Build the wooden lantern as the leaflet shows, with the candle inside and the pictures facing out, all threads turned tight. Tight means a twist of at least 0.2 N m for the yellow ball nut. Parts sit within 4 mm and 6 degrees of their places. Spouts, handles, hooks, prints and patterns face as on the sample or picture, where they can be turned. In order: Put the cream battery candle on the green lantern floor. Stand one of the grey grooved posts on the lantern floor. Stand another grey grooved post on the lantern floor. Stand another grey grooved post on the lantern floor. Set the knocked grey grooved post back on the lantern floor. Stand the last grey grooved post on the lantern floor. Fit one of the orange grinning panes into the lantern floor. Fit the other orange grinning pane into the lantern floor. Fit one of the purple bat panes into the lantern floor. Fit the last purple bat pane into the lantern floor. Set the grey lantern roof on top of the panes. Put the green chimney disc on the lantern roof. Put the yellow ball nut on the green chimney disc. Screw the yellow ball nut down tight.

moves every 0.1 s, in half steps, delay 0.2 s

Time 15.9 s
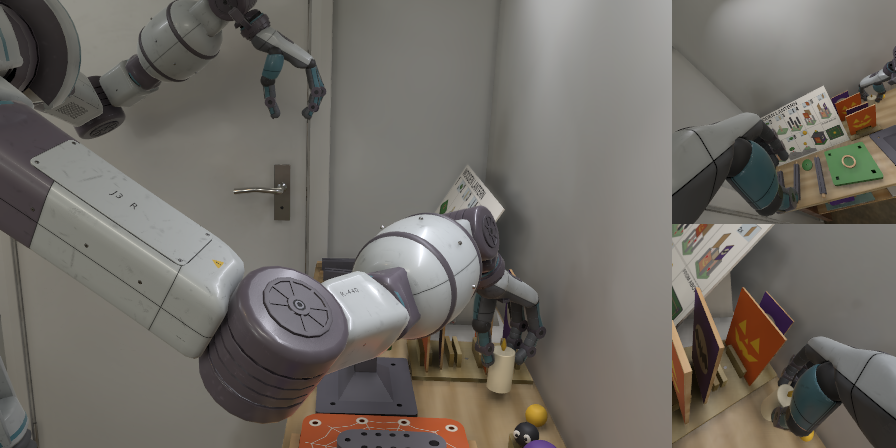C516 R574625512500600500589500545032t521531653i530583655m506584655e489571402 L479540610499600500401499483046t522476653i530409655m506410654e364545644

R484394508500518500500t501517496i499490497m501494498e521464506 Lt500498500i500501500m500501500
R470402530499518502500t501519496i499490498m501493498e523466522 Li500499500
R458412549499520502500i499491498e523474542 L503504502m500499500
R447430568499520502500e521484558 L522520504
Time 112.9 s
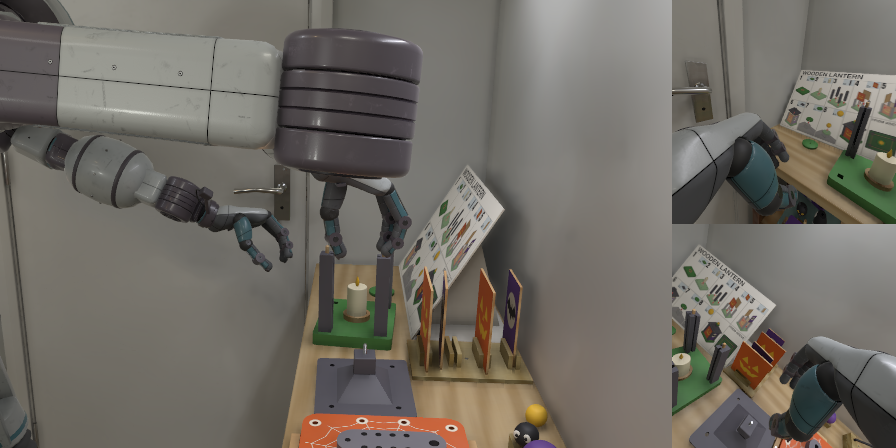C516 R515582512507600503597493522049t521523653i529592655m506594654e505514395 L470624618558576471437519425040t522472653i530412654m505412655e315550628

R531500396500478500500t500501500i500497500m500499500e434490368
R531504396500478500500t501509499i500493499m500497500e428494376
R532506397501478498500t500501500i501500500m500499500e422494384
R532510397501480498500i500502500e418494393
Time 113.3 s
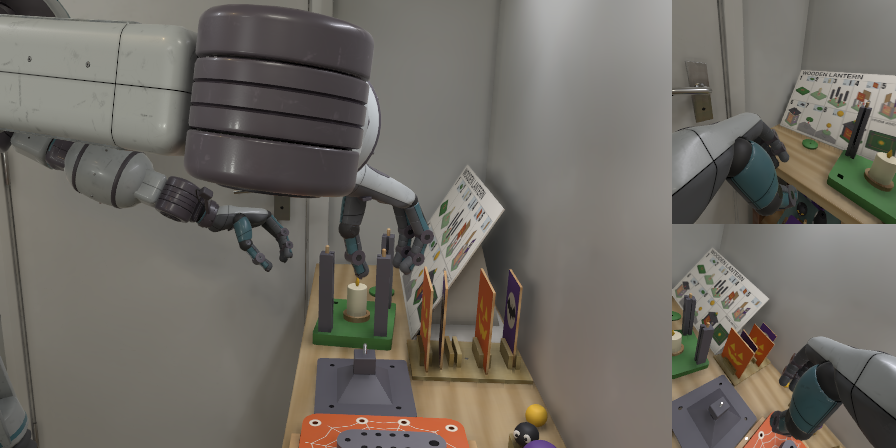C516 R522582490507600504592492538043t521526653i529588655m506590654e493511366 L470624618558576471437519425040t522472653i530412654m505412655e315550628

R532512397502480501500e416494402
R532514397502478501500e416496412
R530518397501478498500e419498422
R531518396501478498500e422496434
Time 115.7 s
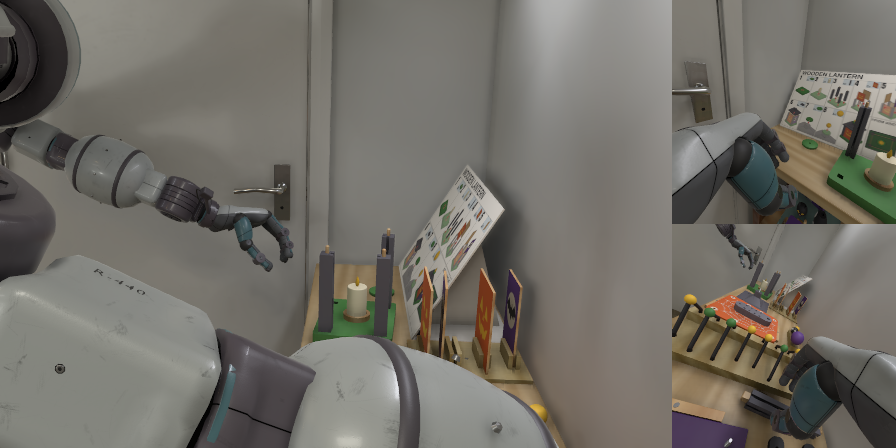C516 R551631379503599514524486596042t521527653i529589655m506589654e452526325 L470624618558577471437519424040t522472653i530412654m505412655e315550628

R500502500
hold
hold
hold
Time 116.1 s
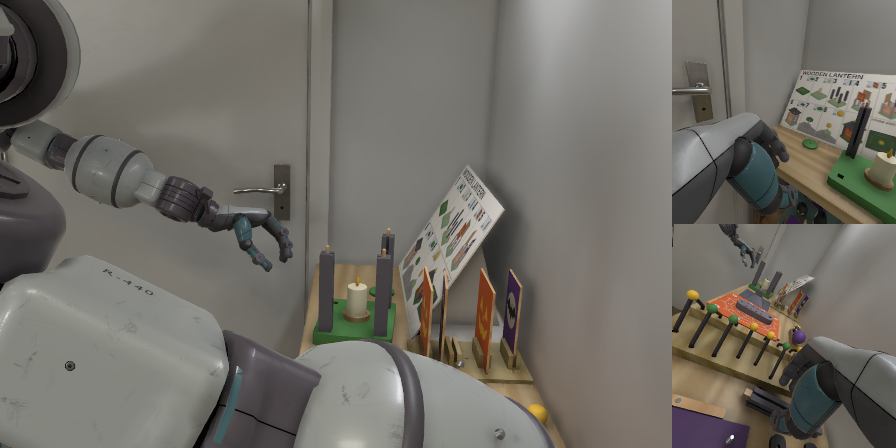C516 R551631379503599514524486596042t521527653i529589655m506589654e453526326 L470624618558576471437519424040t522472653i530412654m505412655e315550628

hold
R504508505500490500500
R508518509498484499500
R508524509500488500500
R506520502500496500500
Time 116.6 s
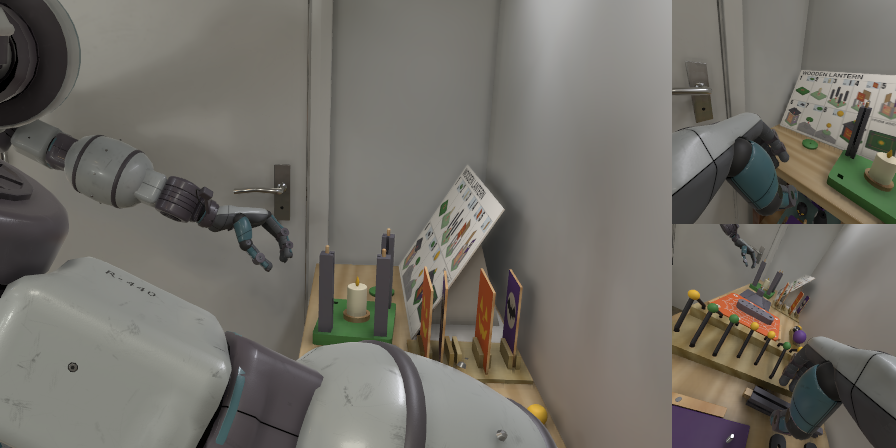C516 R552633380503599514519486597042t521527653i529589655m506589654e456527328 L470624618558576471437519424040t522472653i530412654m505412655e315550628

R502518501
R498516499
R499516502
R500518503
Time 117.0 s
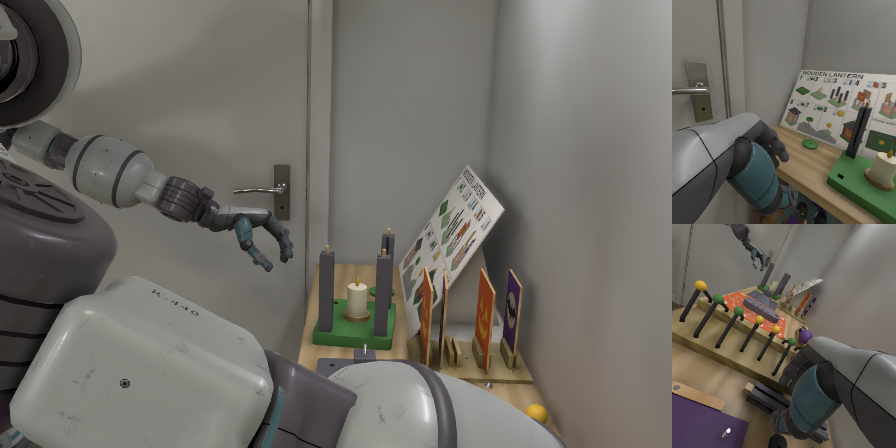C516 R553637381502599514516486598042t521527653i529589655m506589654e458529329 L470624618558577471437519424040t522472653i530412654m505412655e315550628

R500520503
R500518500e498518503
hold
hold
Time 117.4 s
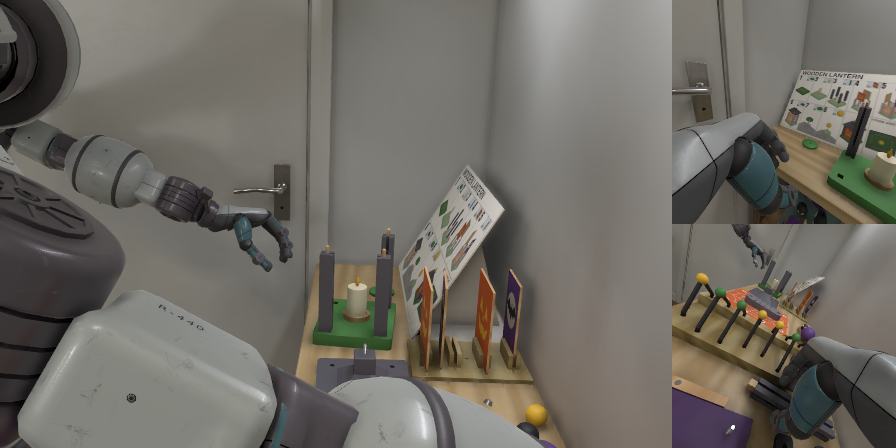C516 R553640381502599514516486598041t521527653i529588654m506589654e458531330 L470624618558577471437519424040t522472653i530412654m505412655e315550628

Ri501502500
R500502503m500502500
Ri501503501m500502501
Lt499504502i499494502m500505497
Lt499517503i497480503m501521484
Ri500504500m499502501 Lt500530501i494470501m502532461
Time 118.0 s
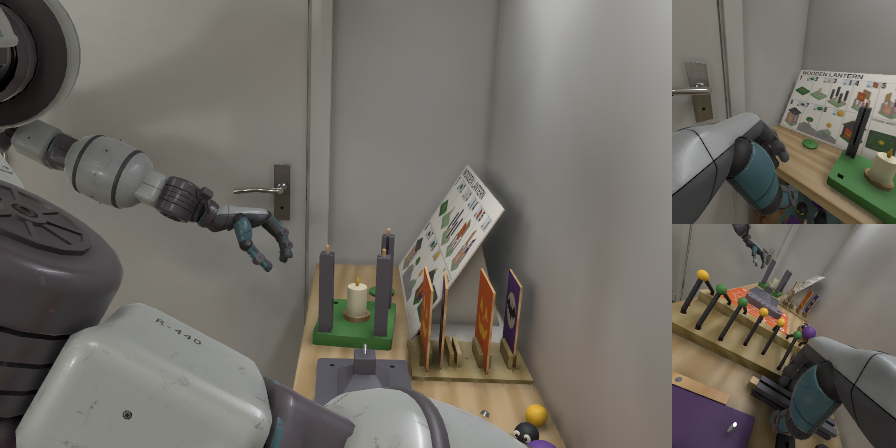C516 R553641381502599514516486598041t521527653i530587654m506588654e458533330 L470624618558577471437519424040t522472653i530412654m505412655e315550628

Lt500533497i493471497m502526450
Rm499503500 Lt501525496i495479495m502512463
Ri500504501m500503501 Lm501501480
Lm501500491
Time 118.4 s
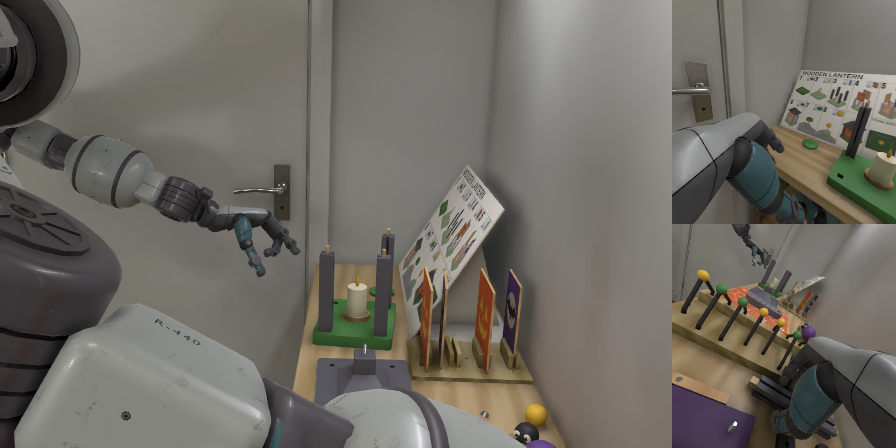C516 R553641381503599514516486598041t521527653i530588654m506588654e458533330 L470624618558577471437519424067t521501655i524382656m507444615e315550628

hold
Lm500500498
Ri500504500
Rt500502500i500499500m500499500 L507500498500502500500t500498501i500509502
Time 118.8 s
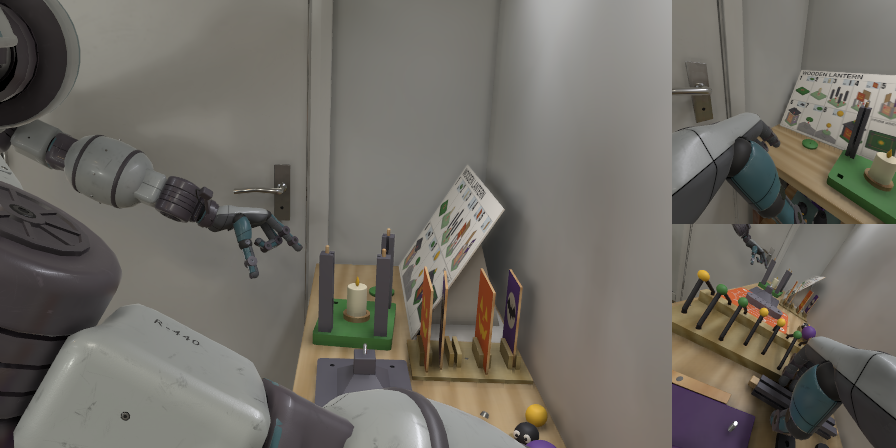C516 R553641381503599514516486598042t521527653i530588655m506589655e458533330 L470624618558577471437519424085t522514652i522371653m509446593e315550628

R500500503t500505500i500495500m500495500 L528500483499508502500t500495501i500512502
R500498500m500495500 L550500470495514504500t500491501i500514501
Rt500504500i500495500m500495500 L564496461494518505500t500489501i500511500e589462554
R501498498t500504500i500495500m500494500 L570494457495520506500t500488501i500510500e606448559
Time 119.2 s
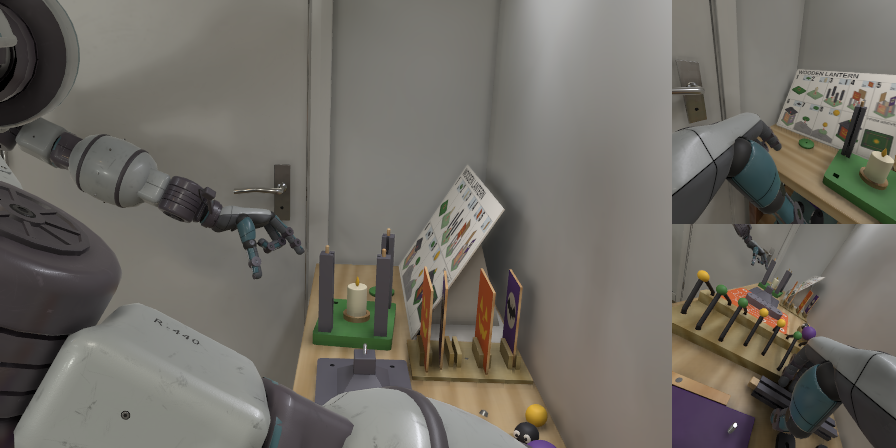C516 R552641381502599514516486598034t522531653i530584655m506585655e458533330 L475624615555577467433517428075t522510653i522383655m509446593e321548632

Ri500495500m500495500 L564492461496520505500i500510500e602442554
Rt500504500i500495500m500494500 L550488470496516505500t499495498i499511500e584452538
Rt500504500i500495500m500494500 L538486476496512505500t499494499i499505500e558470523
Rt500499500i500497500m500499500 L537482478498512503500t500492500i500505500e549484514
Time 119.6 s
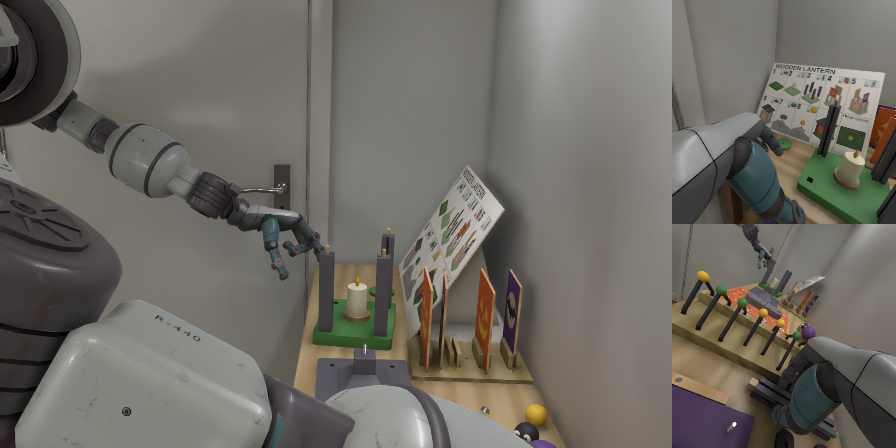C516 R553641381502599513516486598025t522534653i530579655m506579655e458533330 L487623607548577458424513436057t522498654i522395655m509446593e337541641

Rt500508498i500495498m500498498 L537486478496512505500t500490500e546490512
Rt501517495i500491496m501496497 L540478477496514505500t500490500e544488511
Rt502525492i500487495m501493497 L538472476498514506500t500496500i500505500m500500499e540486510
Rt502523493 L538462476499514504500t500501500i500501500m500500499e538486509
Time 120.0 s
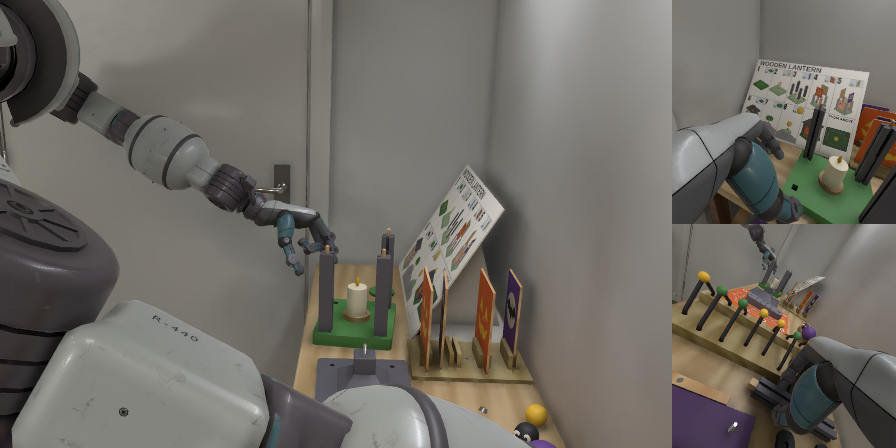C516 R552641381502599513516486598022t521535653i530576654m506577654e458533330 L495620601540578452418508444042t521486653i521402654m509446593e351536645

Ri499486496m500492497 L535462474496514505500t500499500i500499500m499500500e535492506
L533450472495518506500t500497500m500500501e531494506
L534432468497520508500e530498503
L530424460497524508500e532504501
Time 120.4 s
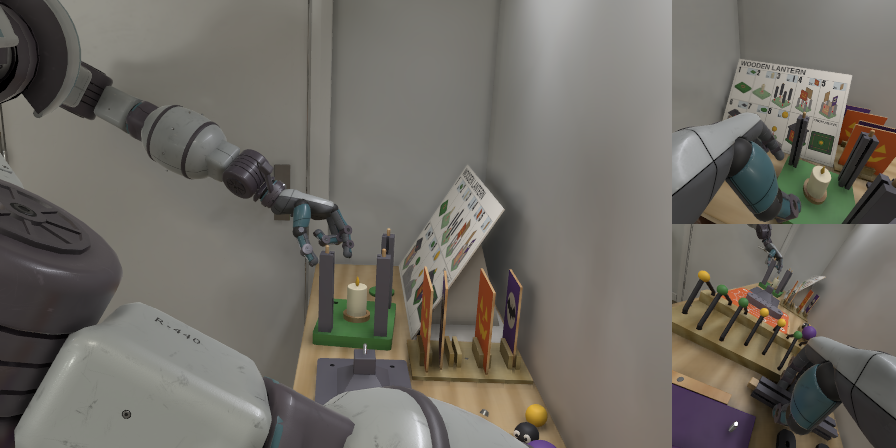C516 R552641381502599514516486598020t521536653i530576654m506577654e458533330 L502613596533578447413504452040t521485653i521403655m508446593e357534646

L528414453496526509500
R500490500500498500500 L521412446496528512500
R500464500500496497500 L518410439497528510500
R498436506500490493500 L514422428497530510500
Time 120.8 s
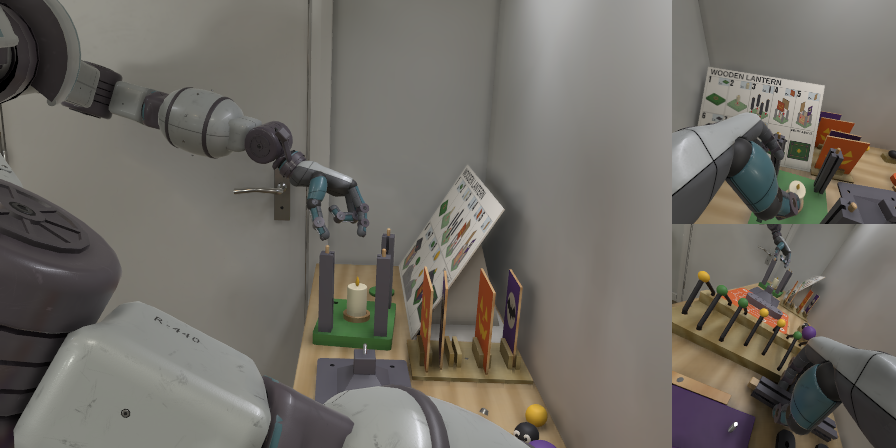C516 R552641381502599513516486598020t521536653i529576654m506577654e458533330 L508596587518579441405498468038t521483653i521402655m509446593e363535647

R494414515504480488500 L512438417497530510500
R490404533505474484500e482464481 L516462405499528512500
R488408553505470484500e485466486 L521488398499528512500
R483422572508470483500e492476491 L528512396499528512500
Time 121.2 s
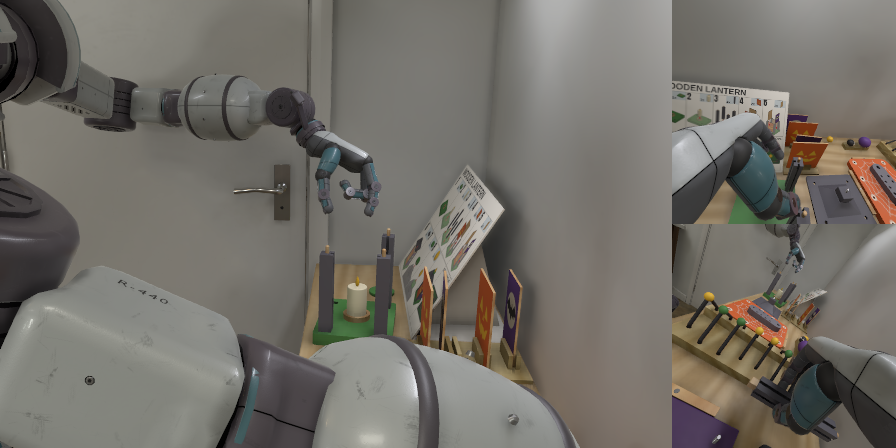C516 R552626383508598515505484599020t521536653i529576654m506577654e454528327 L510581571499579438401490489038t521483653i521402655m509446593e375543645

R476438585508468483500 L533528400500528513500
R473450592509468484500 L532530411500524510500
R470456600512470484500 L526522432501518506500
R465466601512470484500e510500507 L514514458502510504500
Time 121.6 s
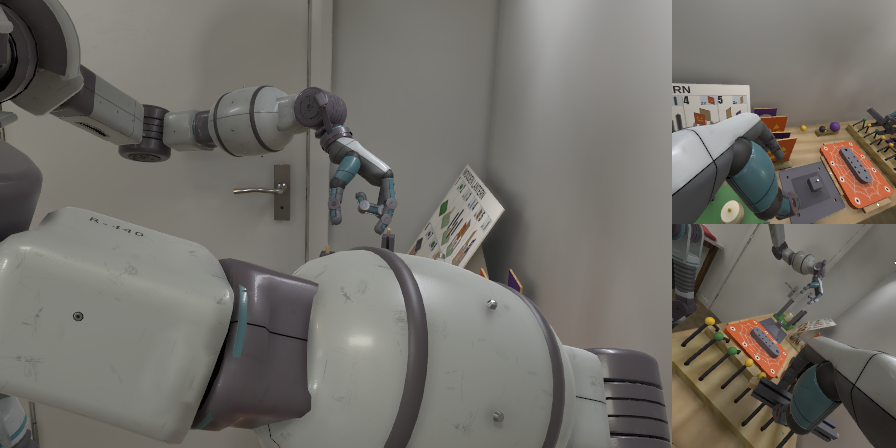C516 R548610399516596522480481596020t521536653i529576654m506577654e452523324 L515584549480578440402481509038t521483653i521402655m509446593e396558636

R463472600512470484500e519502512 L507506480500504503500
R463478602514470485500e522508517 L501502496500502500500
R462486604514470488500e527516520
R465486604514470488500e530516523 L502498501
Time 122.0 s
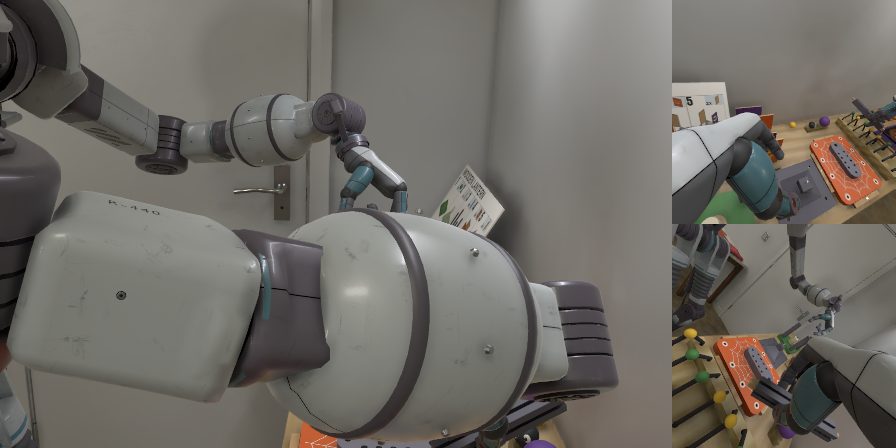C516 R541603420521592534458477588020t521536653i529576654m506577654e454523326 L517586541473577442404478516038t521482653i521402655m509446593e407563630

R464494601514470488500e534520528
R463496602517470488500e536524532
R463494602518470489500e538526536
R460504603516470492500e543532542
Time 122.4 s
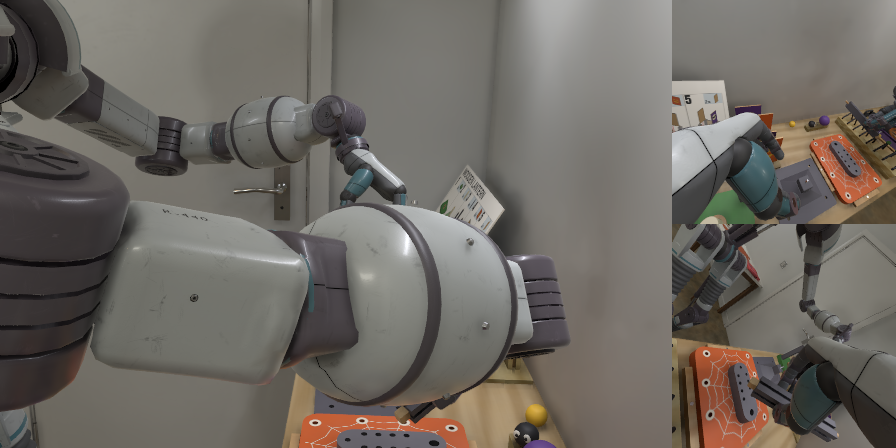C516 R534601443521585548437474574020t521536653i529576654m506577654e460526331 L517586541473577442404479516038t521483653i521402655m509446593e407564630

R463504602516470492500e544534548
R466506602519470492500e545536554
R466510602519470492500e546540559
R464518601519470494500e545550566
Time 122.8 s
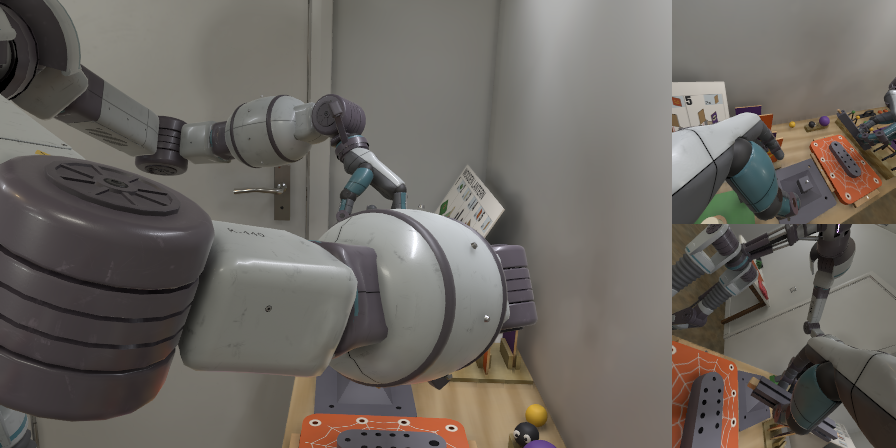C516 R525600466514577562421471554020t521536653i529576654m506577654e469532339 L517586541473577443404479516038t521483653i521402655m509446593e407563630

R466516602519470494500e539568572
R466522602519470494500e530586580
R466528602518472496500e524594588
R470528603520472497500e518594599
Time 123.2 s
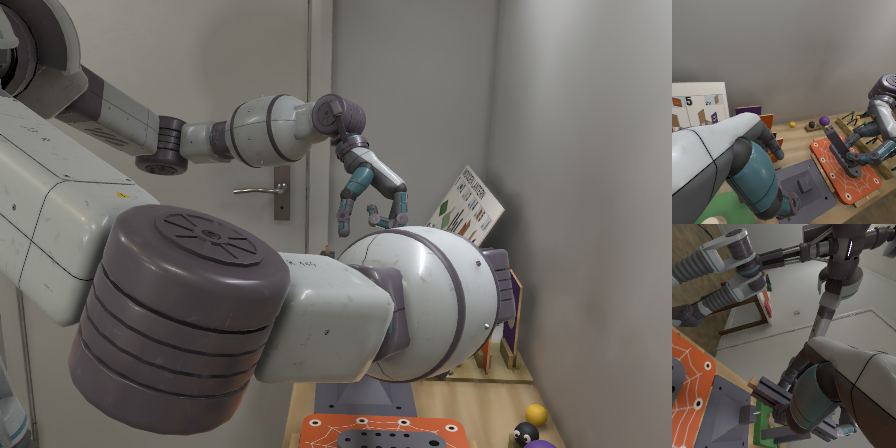C516 R517603488502567574410469531020t521536653i529576654m506577654e478543353 L517586541473577443404479516038t521483653i521402655m509446593e407563630

R472534601518472499500e518586606
R474534591513480500500e508576596
R480526570506492499500e500554567
R486514545503498500500e500528537
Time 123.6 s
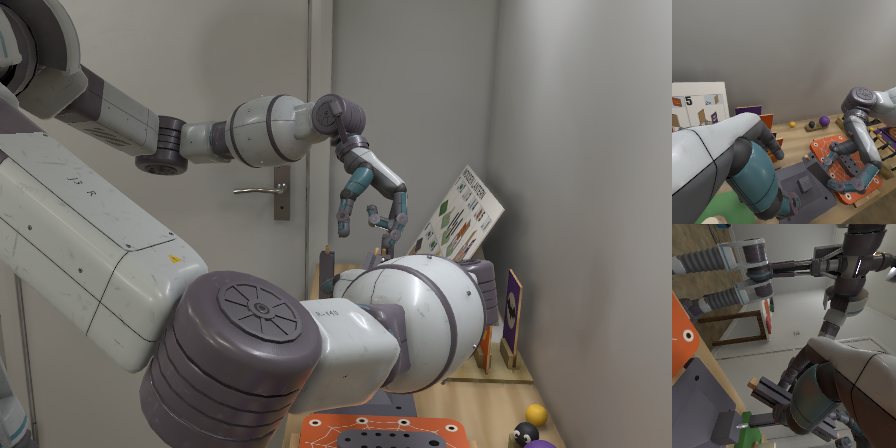C516 R510610510486557581406467507020t521536653i529576654m506577654e483563374 L517586541473577443404479516038t521483653i521402655m509446593e407563630

R493508520
R496506505
hold
hold
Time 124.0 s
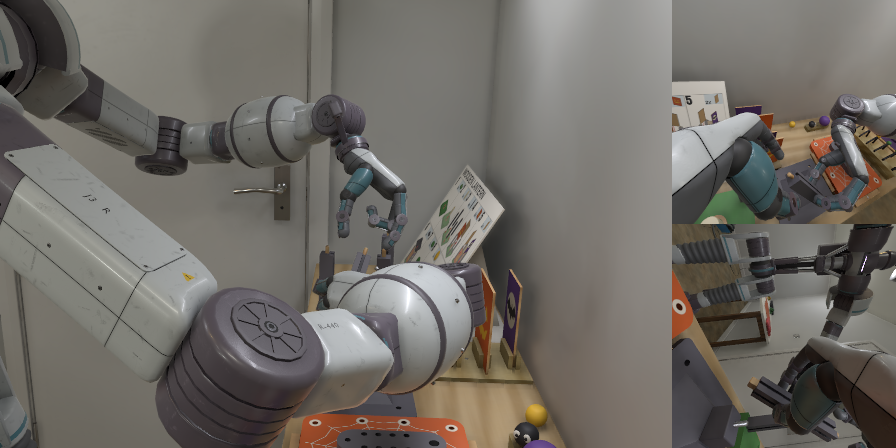C516 R508613518485555582406467504020t521536653i529576654m506577654e483570384 L517586541473577442404479516038t521483653i521402655m509446593e407563630

hold
hold
hold
L502512491500496503500t500499500i500502500
L500526483500492507500t500495500i500505500
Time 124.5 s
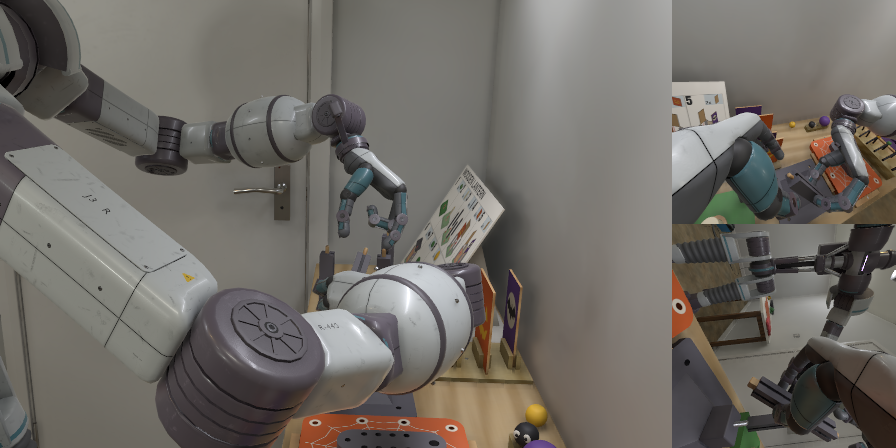C516 R508613518485555582406467505020t521536653i529576654m506577654e483570384 L517586541473577442404479516038t521483653i521402655m509446593e407563630

L495534476501494506500
Ri500486495m500493498 L491534476t500496500i500505500
L488532476t500496500i501505500
L490528480i501505500
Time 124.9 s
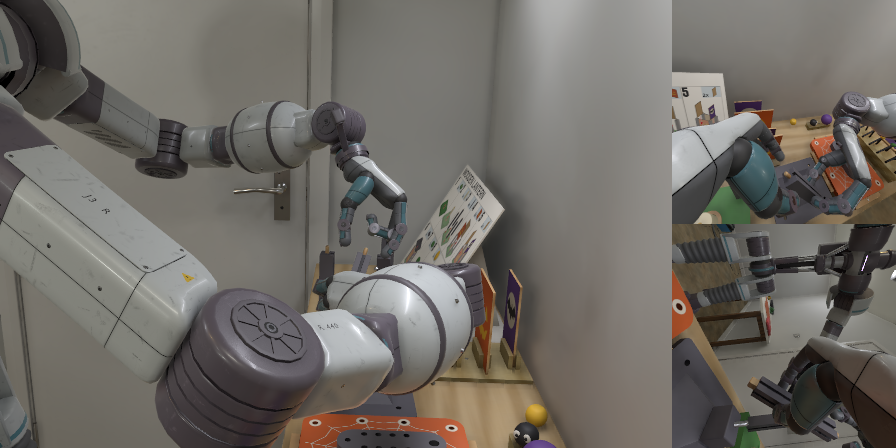C516 R508613518485555582406467505020t521536653i529576654m506577654e483570384 L517591538473577442404476513033t522479653i521406655m509446593e407565629

L494516488t500496500i501505500
Lt500496500i500504500
Lt500496500i500504500
L500500500t500496500i500504500
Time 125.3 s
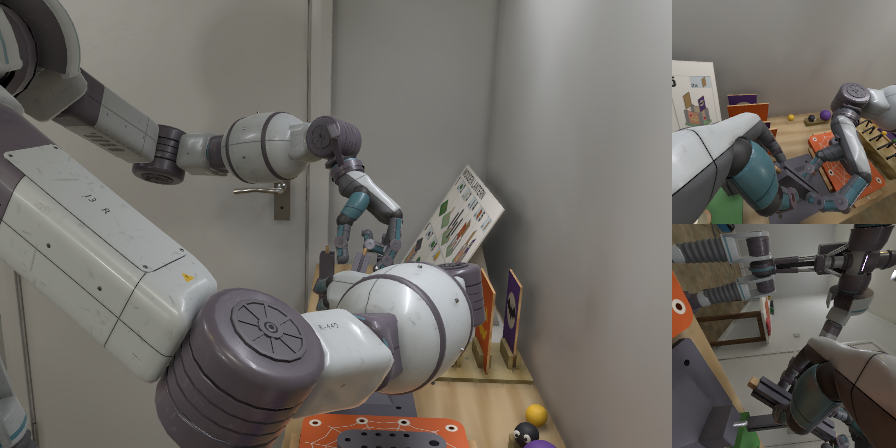C516 R508613518485555582406467505020t521536653i530576654m505577655e483570384 L515596534473577442404476512026t521475653i523411655m509446593e406568628

Lt500496500i500504500
Lt500495500i501504500
Lt500495500i501504500
Lt500495500i501504500
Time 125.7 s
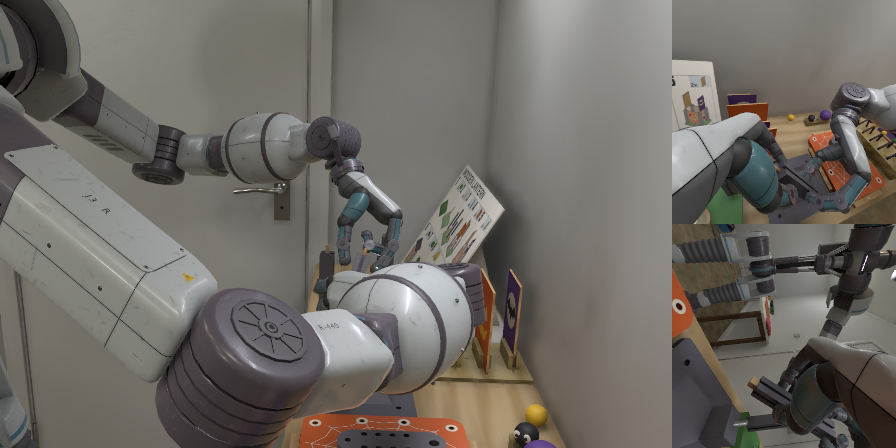C516 R508613518485555582406467505020t521536653i530576654m505577655e483570384 L515596534473577442404476512019t522470653i523416655m509446593e406568628

Lt500496500i500504500
Lt500495500i500504500
Lt500498499i500501499m500500499
Lt500493498i501506498m500500497
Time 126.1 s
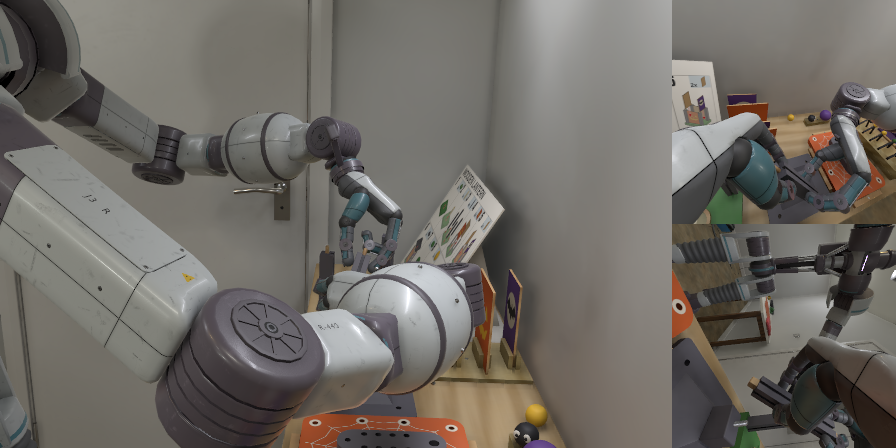C516 R508613518485555582406467505020t521536653i530576654m505577655e483570384 L515596534473577442404476512011t522465653i524421655m509446593e406568628

Lt501488497i502511497m500501496
Lt501487497i502513497m500500496
Rt502517496i500490497m501495498 Lm500500496
Rt501506499i500497499m500498499 Lt501487496i502513496m500500496
R501498498t500499500i500501500m500501500 Lm500500496
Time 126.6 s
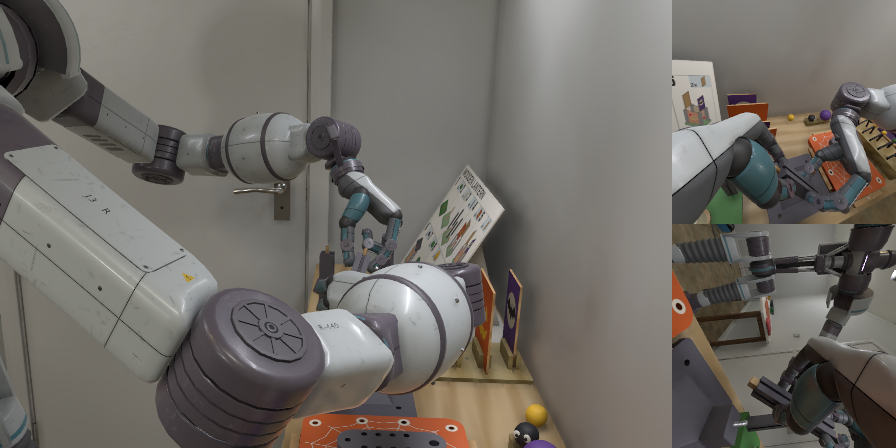C516 R508613518485555582406467505020t521536653i530576654m505577655e483570384 L515596534473577442404476512008t522463653i524422655m509446589e406568628

Lm500500496
Rt500499500m500501500
Ri500501500 Lm500500496
R501498496t500497500i500503500m500503500
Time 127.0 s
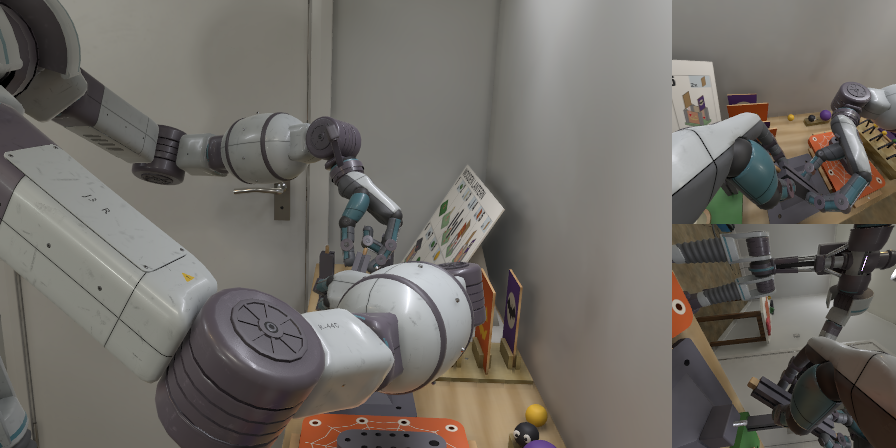C516 R508613518485555582406467505024t521534653i530578655m505578655e483570384 L515596534473577442404476512008t522463653i524422654m509446584e406568628

R504484475t500493500i500509500m500508500
R508470456498502499500t500493500i500509500m500509500 L496498502m500499498
R506470455496512499500t500496500 L479488512507502498500
R500478470493524500500t500501500e481478438 L458478526512502494500
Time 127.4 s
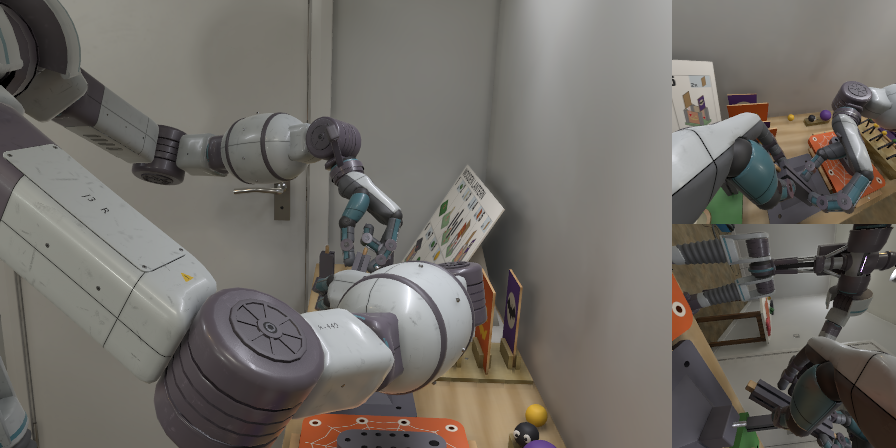C516 R508611516485555582406467505031t521531653i530582655m505582655e483570382 L515596534473577442404476512008t521463653i524423654m509446581e406568628

R495488486490532500500t500501500e477480440 L439466542516502492500
R492492497490536500500e476482445 L429458554517502490500
R492496501489538502500 L430454563520504490500
R494498501488538503500 L436460569520504490500
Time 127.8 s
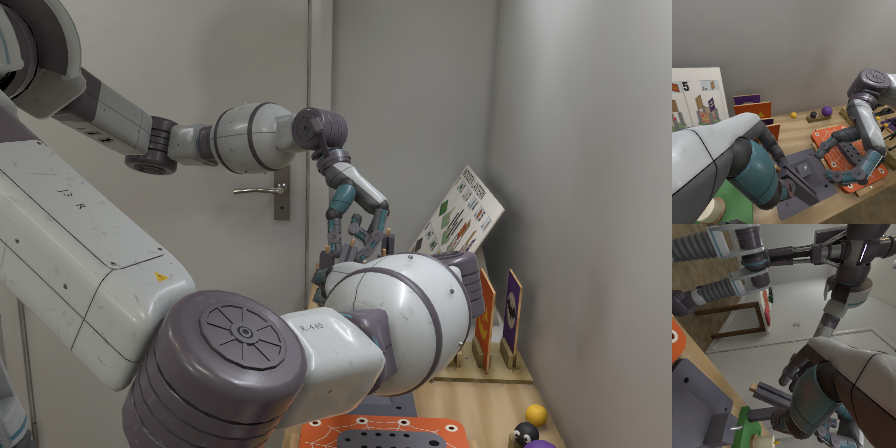C516 R510607509498560580407469521040t521528653i530588655m505588655e479565370 L508593540476582448403478511009t521463653i524422654m509445579e399562633

R497498500489538502500 L447460578521504488500
R497498500490538503500 L456466585520504490500
R495500504489538504500e498462469 L472474591520504490500
R496498505488536506500 L488482596520504490500
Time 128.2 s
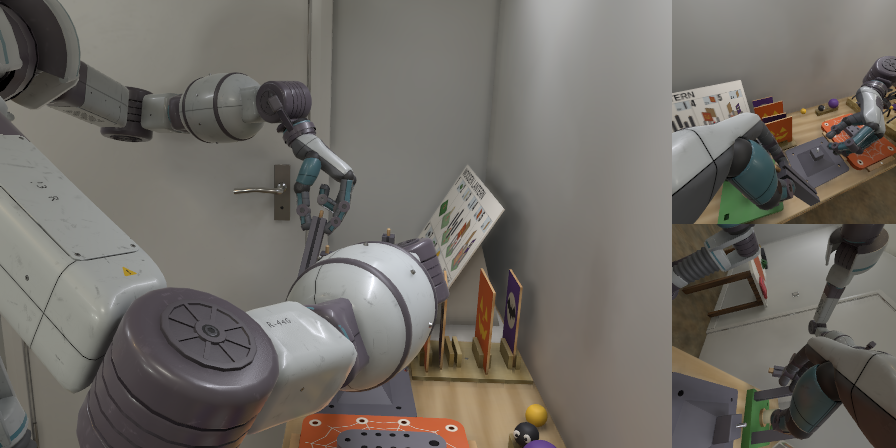C516 R509606509521568571419471551040t521528653i530588655m505588655e475560359 L493583557484592463401487511009t521463653i524422654m509445579e379541645

R496496505489536504500 L507494598521502488500
R498500503491536506500 L519506594520502490500
R498500503492532507500 L527514578517502490500t503487497
R499498504494526505500e523448502 L531518558514502491500
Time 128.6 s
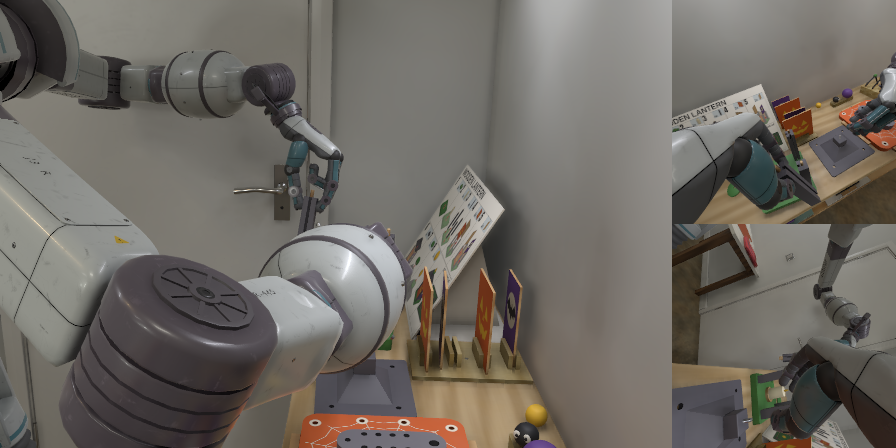C516 R509606509534574559435473571040t521528653i530588655m505588655e476552355 L491580576490596476401492511009t521463653i524422654m509445579e370530648

R496498505495524506500e508486503 L531524548514502491500
R496498505494526508500e486536499 L532538544516502492500
R496500502494528508500 L534554538517502490500
R498500503492532507500 L530560527516502489500e511524496
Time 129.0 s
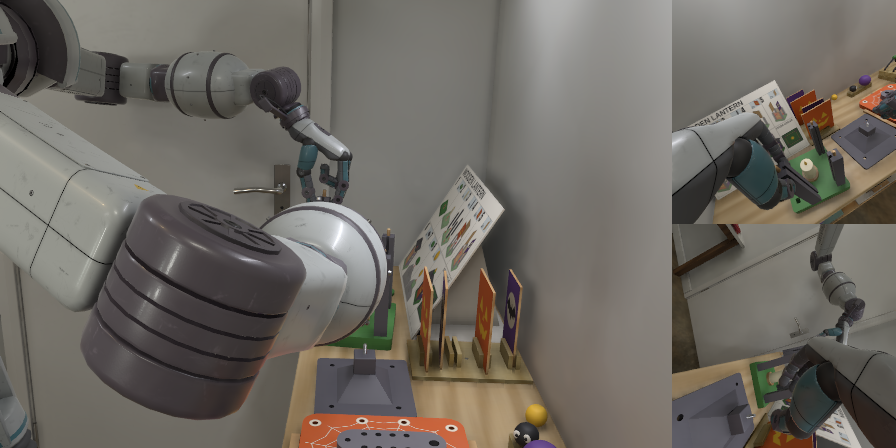C516 R509606510542578547452475584040t521528653i530588655m505588655e480542355 L498585590496599487401497512009t522463653i524423654m509445579e369529648

R501500506494536508500 L518554513512500491500
R501498506493538510500e466590522 L506542505509500494500
R501498506494538511500 L500524500
R500498503496538509500 L498510499
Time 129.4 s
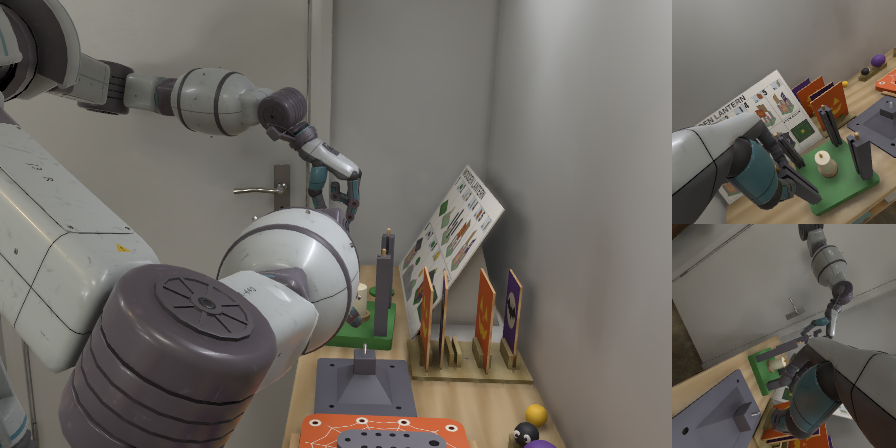C516 R509607510545583533474477594040t521528653i530588655m505588655e475557357 L504596597502600497401502514009t522463653i524423654m509445579e371534647

R500498503497534508500
R500500503496524505500
R500502503498512503500
R499502502499504502500
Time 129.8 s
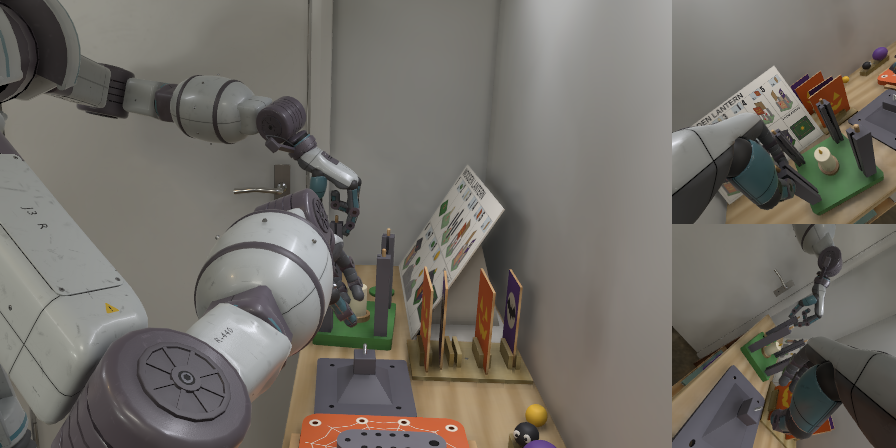C516 R509606510545587518502479598040t521528653i530588655m505588655e470571362 L504599597503600499401503514009t522463653i524423654m509445579e371535647

hold
hold
hold
hold
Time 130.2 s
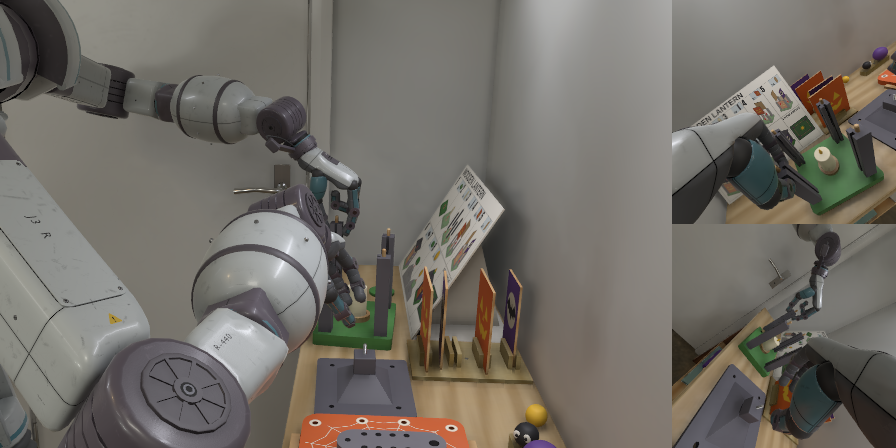C516 R509607510545588514508480598040t521528653i530588655m505588655e470573364 L504599597503600499401503514009t522463653i524423654m509445579e371535647

hold
L501500498503498500500
L501502496506496499500
L500502493504496501500
L500504497
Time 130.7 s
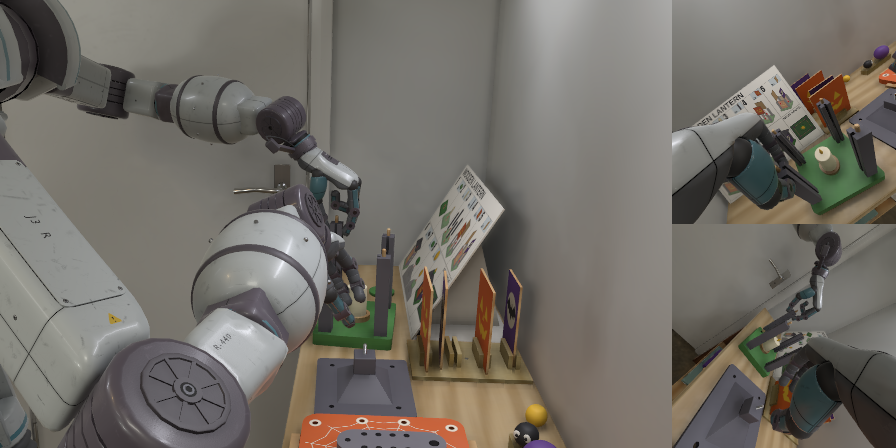C516 R509607510545588514507480598040t521528653i530588655m505588655e470573364 L504599597503600500401503513009t522463653i524423654m509445579e372535647

hold
L500504500
L500506500
L500510500
